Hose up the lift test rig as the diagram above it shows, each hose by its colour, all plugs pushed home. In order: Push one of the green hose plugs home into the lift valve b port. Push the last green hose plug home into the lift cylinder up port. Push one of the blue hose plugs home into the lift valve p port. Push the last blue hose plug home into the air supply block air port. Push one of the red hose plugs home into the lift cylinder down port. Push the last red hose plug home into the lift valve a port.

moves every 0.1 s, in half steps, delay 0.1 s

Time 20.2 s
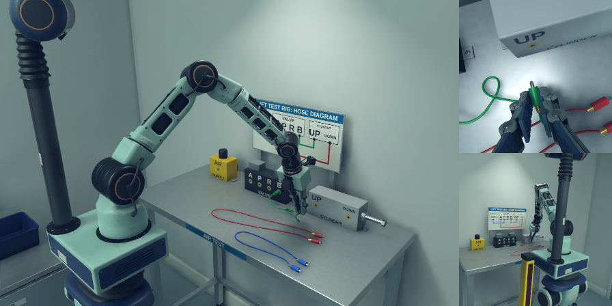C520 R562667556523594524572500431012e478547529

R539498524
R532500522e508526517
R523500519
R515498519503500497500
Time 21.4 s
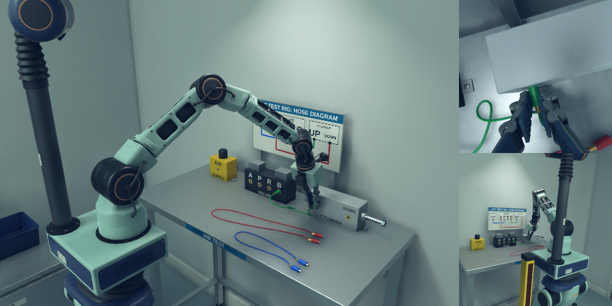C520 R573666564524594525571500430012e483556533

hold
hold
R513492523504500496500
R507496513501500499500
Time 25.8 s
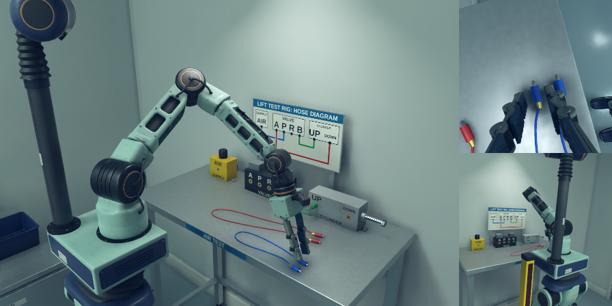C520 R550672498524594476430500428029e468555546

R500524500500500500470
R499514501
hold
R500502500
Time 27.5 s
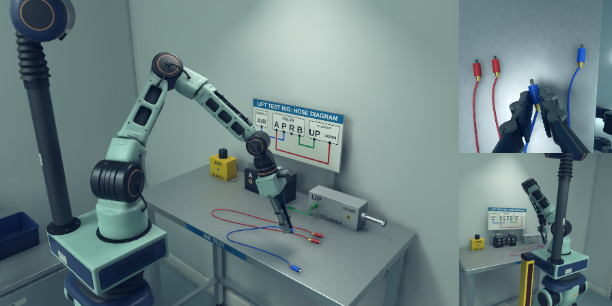C520 R539660524533594488467500405012e446540544

R452500616501448501500
R450500614501450501500
R450500614501450501500
R450500614501448501500
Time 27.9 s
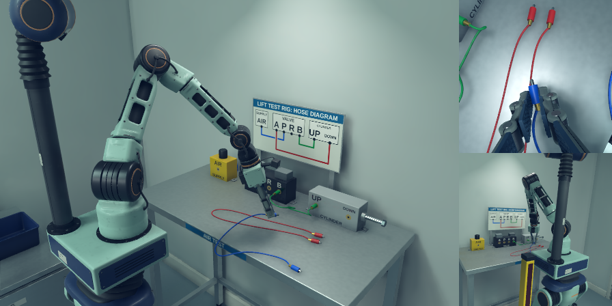C520 R529661545535594499500499400012e440536541

R450500614501448501500e483492497
R450500617500450500500e486498502
R450502614500450500500e494500503
R456502614501450501500e504504504
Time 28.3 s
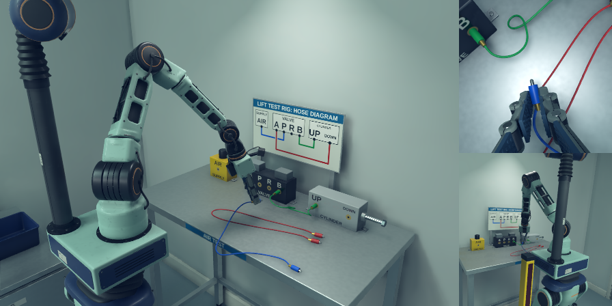C520 R518661570532594512538499407012e436534541

R465510615501452501500e515514513
R478520608501458501500e523526522
R493524586503472500500e523530528
R502522564503486500500e519528526
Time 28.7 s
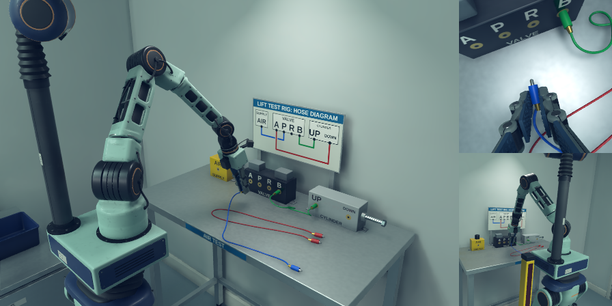C520 R510663594526594521567498426012e437538544

R504512531e514516515
R503504509e506506503
Re501500499
R501500499500500500500
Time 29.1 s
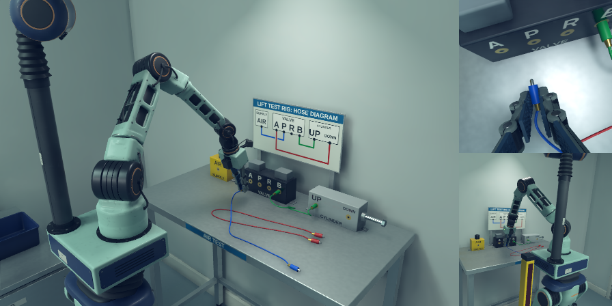C520 R510666603524594524572499430012e440542548

hold
R503500500
R515500502
R531500507
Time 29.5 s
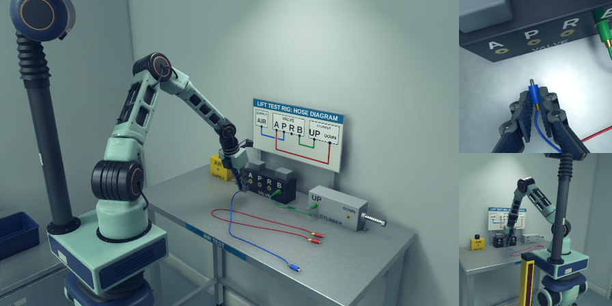C520 R511666603524594524572499430012e440542548

R541500514
R542500521
R536500521
R526500519
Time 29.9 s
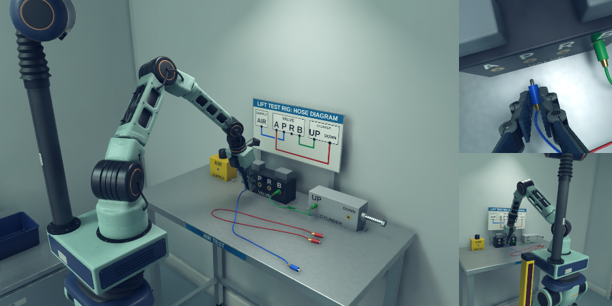C520 R518666606524594524572499430012e444546551

R519498518501500499500
R516498518503500497500
R515498516503500497500
R516498518504500496500
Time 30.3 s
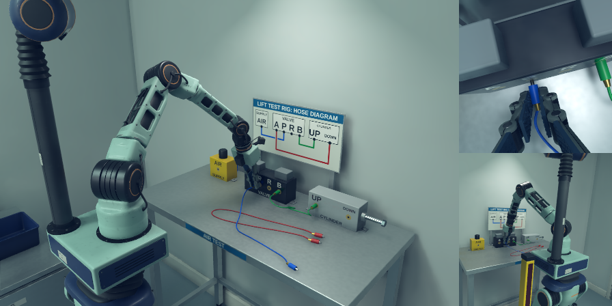C520 R523666609524594524572499430012e447549552

R520496522506500495500
R524494526507500493500
R527494529
R530492532509500492500
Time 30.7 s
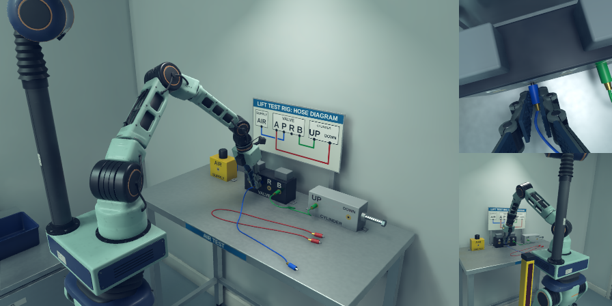C520 R524666610524594524572500430012e448550553

hold
R524490526
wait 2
R516494520506500495500
R508496512503500497500
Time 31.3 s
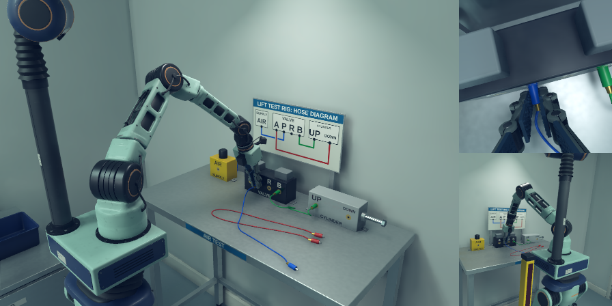C520 R524666611524594524572500430012e448551553

R501498504500500500500
R494500500499500501500
hold
R493500498
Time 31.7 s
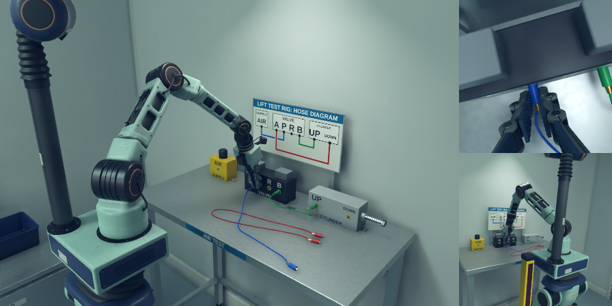C520 R524666611524594524572499430012e448551553

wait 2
R494500500499498501518
hold
R494502500
hold
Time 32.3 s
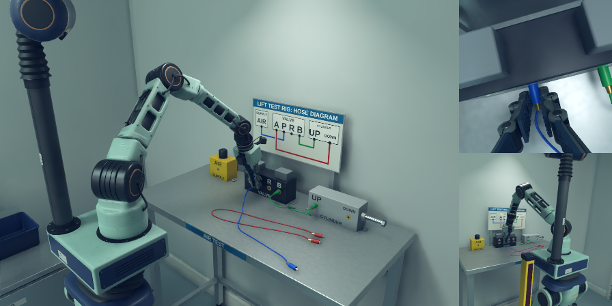C520 R524666611524594523572499431018e448551553

hold
hold
hold
hold
R489470485500506500500e476480492
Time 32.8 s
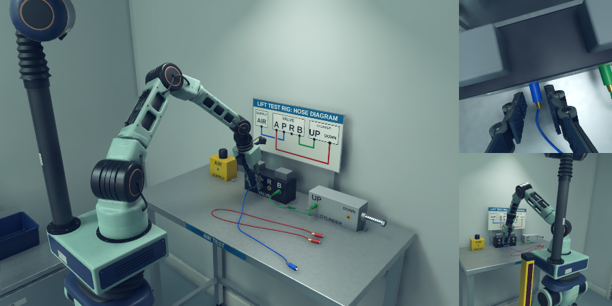C520 R524666611523594523572499431030e448551553

R480442467500512500500e456458479
R481436433500528500500
R495452401500544500500
R511476383500552500500
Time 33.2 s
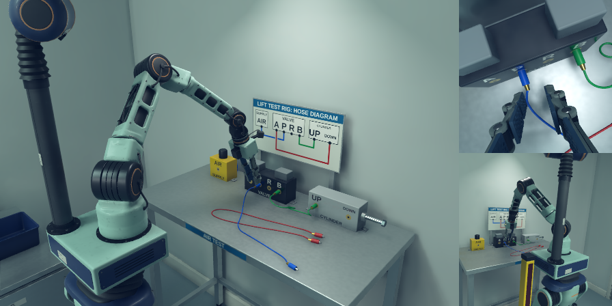C520 R521655597528594519557500418030e438541547

R523494375500556500500
R527504371497556500500
R527502371497556500500e486500505
R526502372497556500500e491506508
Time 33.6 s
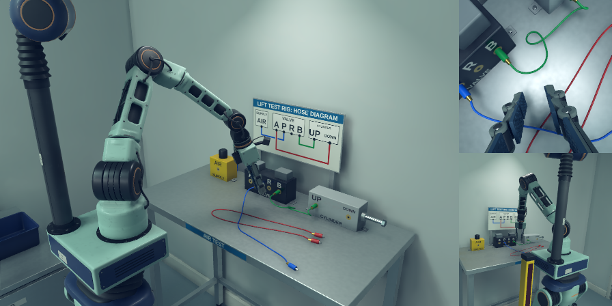C520 R526654573533594508525500403030e435538544

R525502371497556500500e500508508
R526504369499558499500e508512512
R526502372499556499500e516516515
R526502372497556500500e525520515
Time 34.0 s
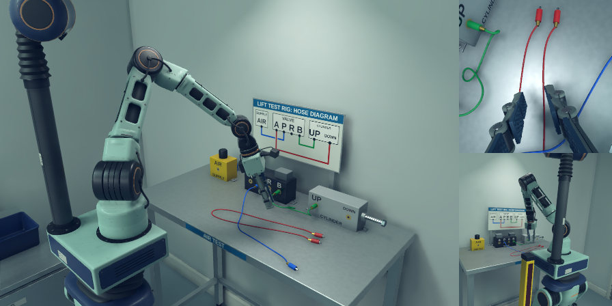C520 R531654546534594494482500402030e435538545

R526502372499556501500e535524514
R525506371499556499500e546528514
R525512374499556499500e556532513
R523522378499552499500e566538510
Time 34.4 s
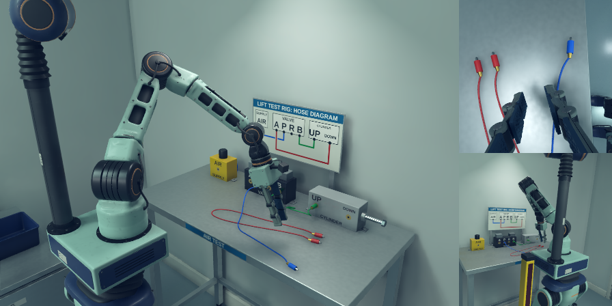C520 R537655518528594481444500417030e443543548

R523532386497546500500
R518536410499532501500
R511532438500516500500
R504518469
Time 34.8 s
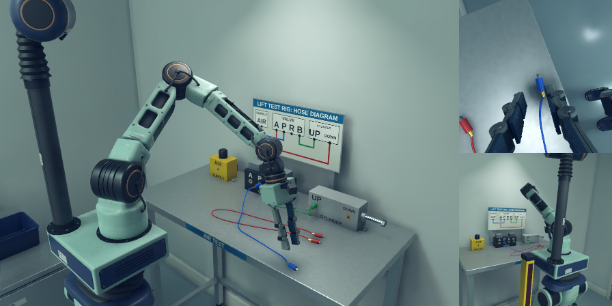C520 R542663495521594473422500438030e460551547

R499506490
hold
hold
R500520500500498500500
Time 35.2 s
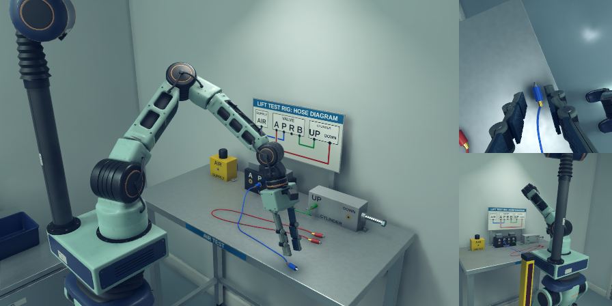C520 R542664494521594473422500438030e461551547

R499540501500496500500
R499546501
R499542501500498500500
R499534501
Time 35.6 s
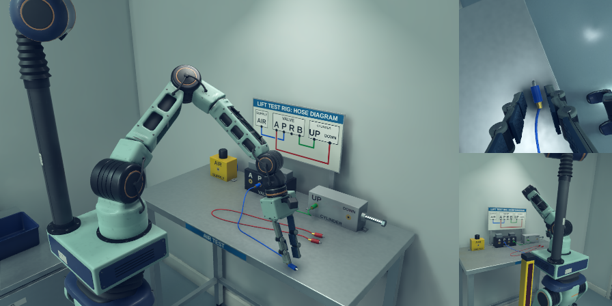C520 R542672494522594473423500436030e465554547

R499524501500498500470
R500512500
R500506500
hold
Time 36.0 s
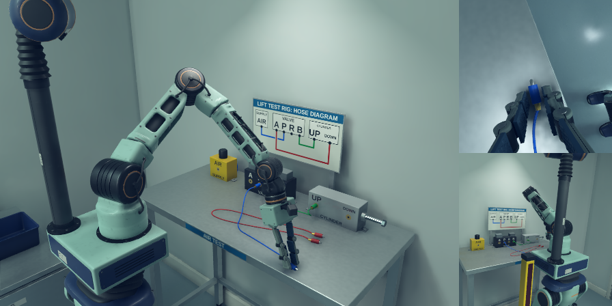C520 R542676494522594473423499436016e467555546

hold
hold
hold
R492472515500496500500
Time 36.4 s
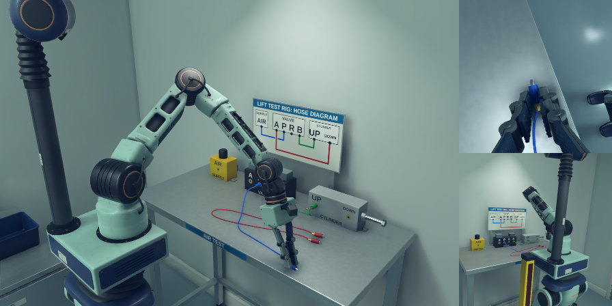C520 R542676494522594473423500436012e467555546

R483442535500490500500
R470428558500480500500e416456512
R459434579500470500500e403454511
R450458596497464500500e403462508
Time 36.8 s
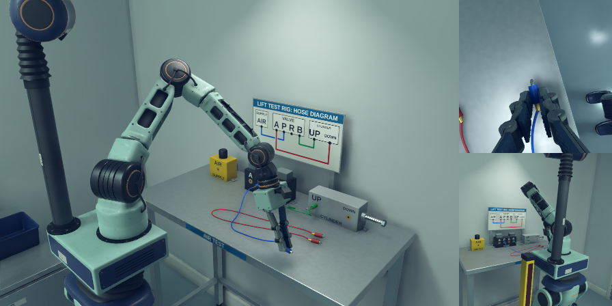C520 R537664503525594476431500428012e457548547

R445482606499464501500e411472507
R442498611500464500500
R442500611500464500500
R441500610500462500500
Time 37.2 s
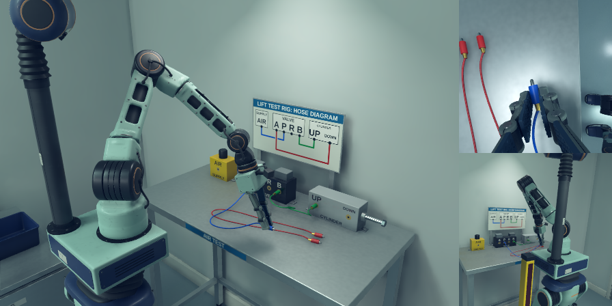C520 R523660529532593484456500410012e432541548

R441500610501462501500
R441502610501464501500
R441500612501464501500e443500498
R441500612501462501500
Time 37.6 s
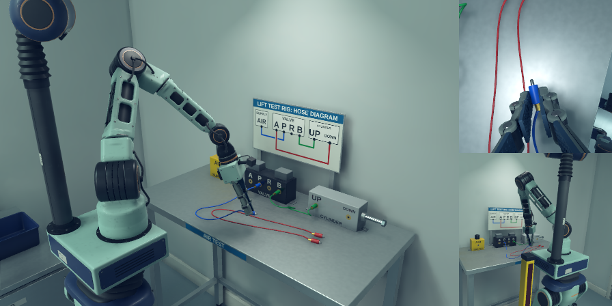C520 R511661550534594492479500402012e422539547

R441500612501462501500
R441500612500462500500
R439500611500462500500
R439502611501464501500
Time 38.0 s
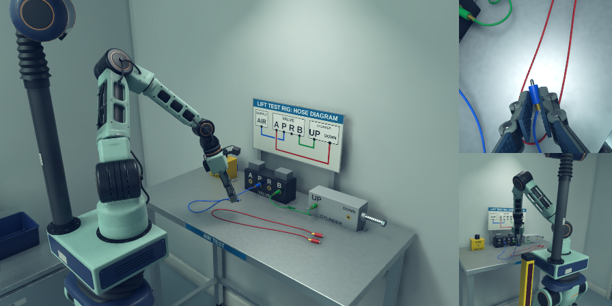C520 R498661574535594502508499400012e411540547

R441500610501464501500
R441500612501462501500e478514509
R439500611501462501500
R439502611501462501500
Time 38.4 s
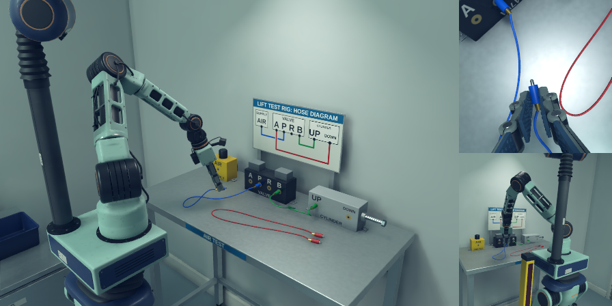C520 R485660598533594511534499406012e405542548

R441500610501462501500
R442500611503464500500
R445504611503464500500
R458512613500468500500
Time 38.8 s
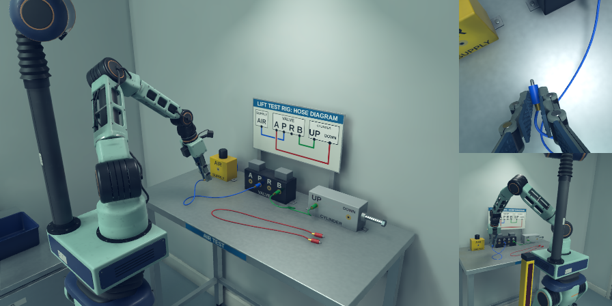C520 R471661622528594519559499419012e404547551

R472520608501474501500e515554543
R488524590501482501500
R499522564503492500500
R504512534
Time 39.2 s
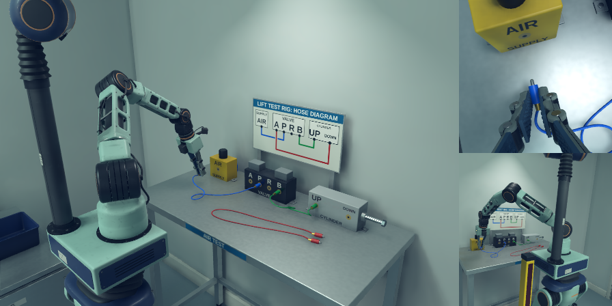C520 R466665643525594523572498430012e406558560

hold
hold
hold
hold
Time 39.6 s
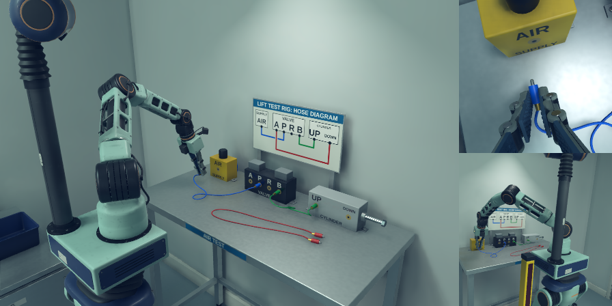C520 R466666645525594524572499430012e407561562

R520500504
R538500508
R546502514
R543500520
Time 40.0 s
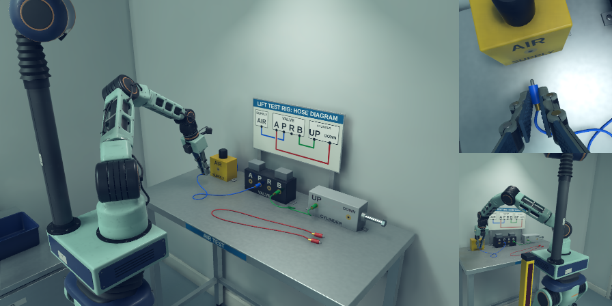C520 R471666647525594524572499430012e410562563

R535500523
R526500522
R521498519501498499500
R518498516
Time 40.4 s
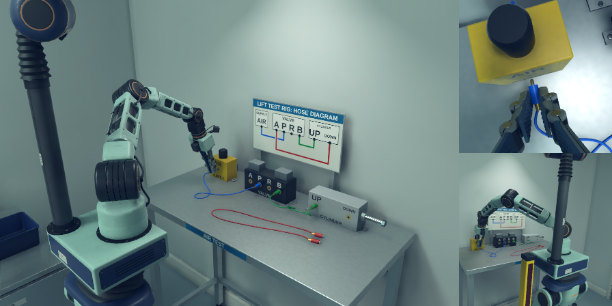C520 R478666651525594524572499430012e416566566

R518498513503500497500
R521496516506500495500
R526494519
R532492522509500495500
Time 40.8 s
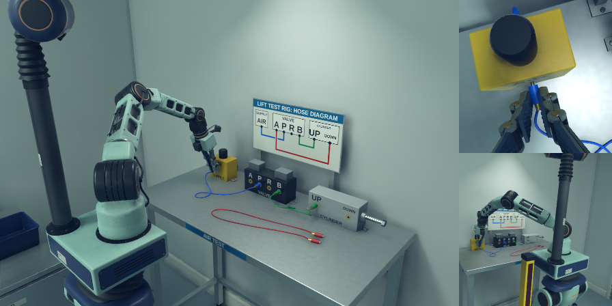C520 R480666653525594524572499431012e419568567

R536492527
R536492527510502490500
R533492524
hold
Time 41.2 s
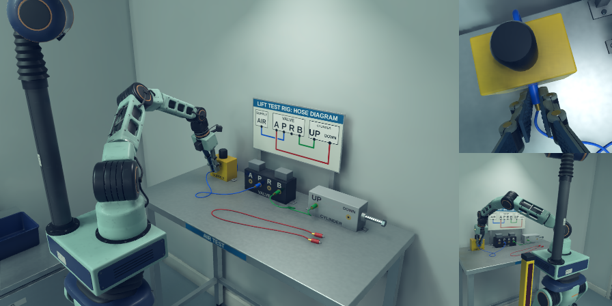C520 R481666654525594525572499431012e420569568

R533492524509500492500
hold
hold
R522496518507500493500
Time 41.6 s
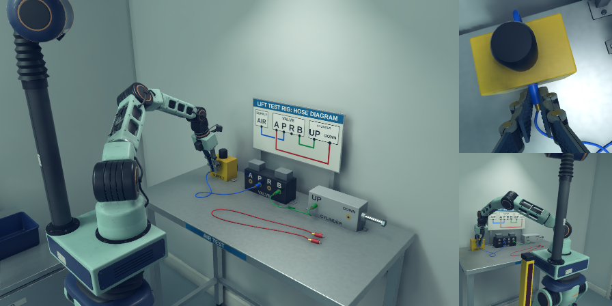C520 R481666654524594524572500431012e421569568

R512498510504500496500
R503500503501500499500
R494502497500502500500
R494502497
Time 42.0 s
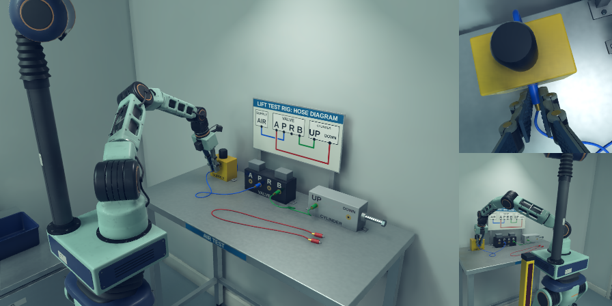C520 R481666654524594524572500431012e420568567

R494502497499500501500
hold
hold
R494502497499500501517
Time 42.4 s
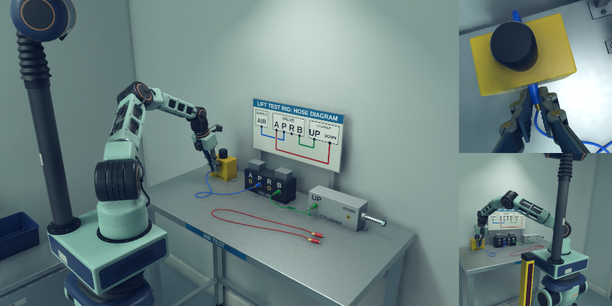C520 R481666654524594524572500431012e420568567

hold
R496502498
hold
hold
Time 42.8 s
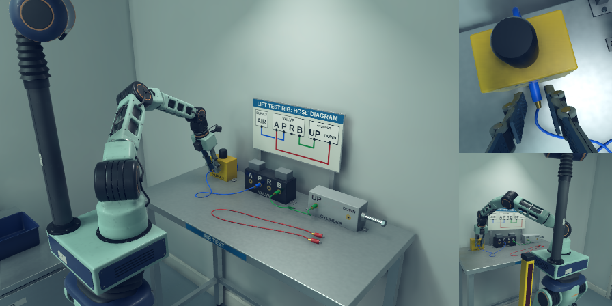C520 R480666653524594524572500431029e420568567

hold
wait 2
R489472488500502500500
R481446471500506500500e464458479
R499438443500516500500e463446469
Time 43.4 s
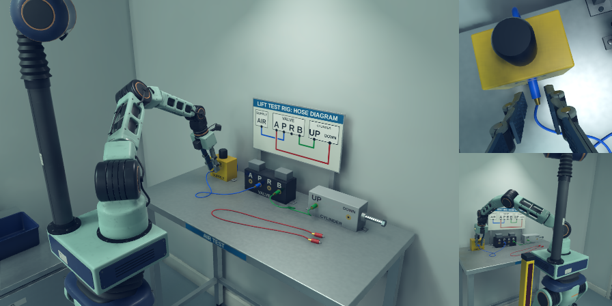C520 R478660650524594524571500429029e416563565

R527452420499524499500
R557472409499530499500
R571490406500532500500
R581502405499532501500
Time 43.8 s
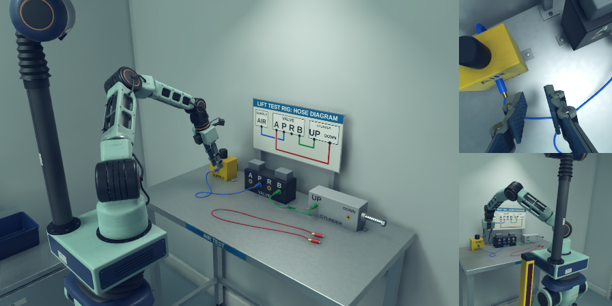C520 R486654635528594519557500418029e413555560

R583502404497532500500
R581500403499532499500e517490495
R579500405499532499500
R579502405499532499500
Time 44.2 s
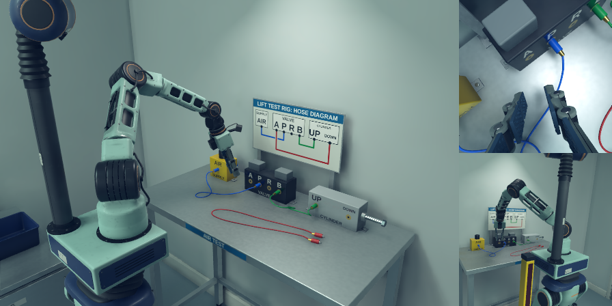C520 R504654614532594512536500407029e418551557

R579502405500532500500
R579502405500532500500
R579500405499532499500e538506503
R580500404499532499500e539512504
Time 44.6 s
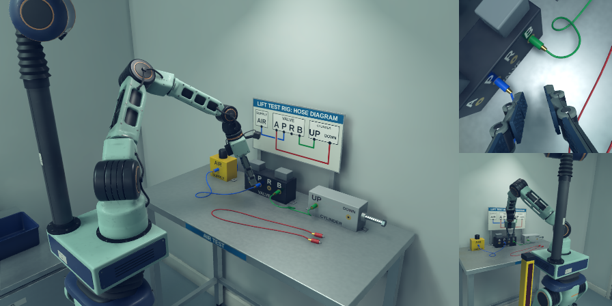C520 R521654594534594504513500401029e426549556

R577502407499532499500
R579502405500532500500
R579502405500530500500
R580500404499532499500
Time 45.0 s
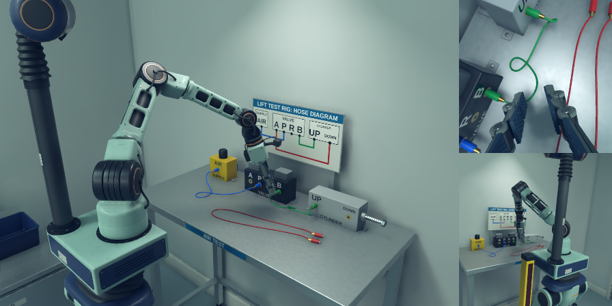C520 R538655573534594496489500401029e436551556

R577502407499532499500
R577506407500532500500e565530500
R577512407500530500500
R574524409499528499500
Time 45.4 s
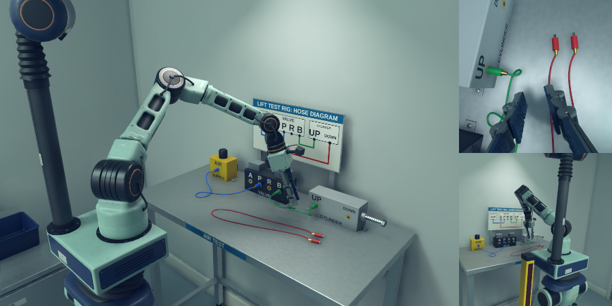C520 R558656550531594487463499407029e454557556

R567534416499524499500
R551536431500514500500
R534532452501506499500
R518516478500502497500
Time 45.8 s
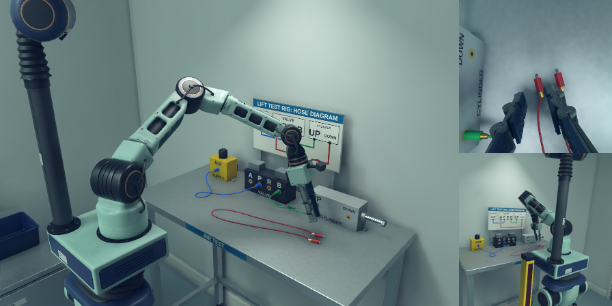C520 R569663536529594483452499412029e468564552

R506504495
hold
hold
R500520500
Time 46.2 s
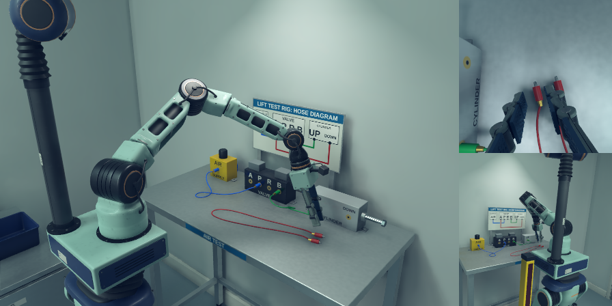C520 R570664535530594483452499412029e468564552

R500540500500498500500
R499550499
R500542497e510524507
R500534500
